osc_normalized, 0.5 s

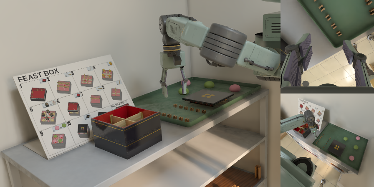R 530 175 132, 0 1 -100, -58 -81 -1, 60. Base. Camera -222 1027 458, 71 -64 -28, -69 -72 -10

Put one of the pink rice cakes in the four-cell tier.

[0.029, -0.756, -0.050, 0.000, 0.000, -0.521, 0.00, 0.000, 0.000, 0.000]
